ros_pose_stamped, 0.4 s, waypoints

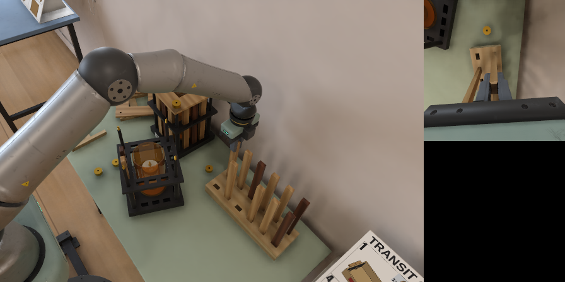R 680 -41 217, 0 0 -100, 100 7 0, 11. Base. Camera 214 -436 985, 42 46 -78, 78 -62 6
pose: {position: {x: 0.6796, y: -0.0411, z: 0.2173}, orientation: {x: 0.682, y: 0.731, z: -0.001, w: 0.001}}
gripper: {position: 0.0110}
base: {forward: 0.0000, left: 0.0000, turn_left: 0.000}

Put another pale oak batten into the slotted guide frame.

pose: {position: {x: 0.6740, y: -0.0378, z: 0.2811}, orientation: {x: 0.684, y: 0.730, z: 0.000, w: 0.002}}
gripper: {position: 0.0000}
base: {forward: 0.0000, left: -0.0002, turn_left: 0.000}
